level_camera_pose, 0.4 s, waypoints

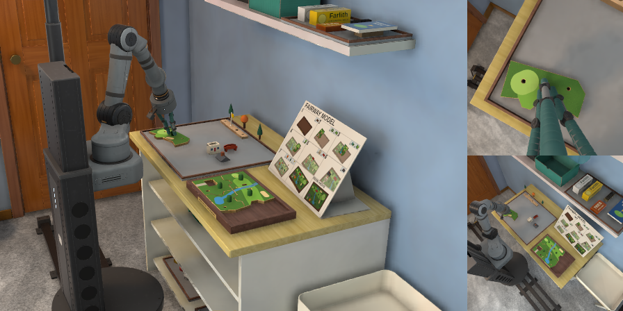R -262 934 2452, 15 91 38, 98 -20 8, 18. Base. Camera 975, 0 39 92, 100 0 0
R434733863515591538598480508018 B500500500

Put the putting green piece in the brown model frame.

R436728862516591538598480507012
